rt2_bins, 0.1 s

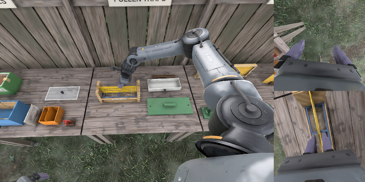R 542 -411 171, 32 19 -93, 50 -86 0, 22. L 546 262 173, 0 0 -100, 0 100 0, 94. Head -59 59. Camera 195 -58 889, 26 -44 -86, -86 -51 0

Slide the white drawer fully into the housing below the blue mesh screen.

0 118 122 135 127 129 114 196 128 128 128 128 128 128 0 128 128
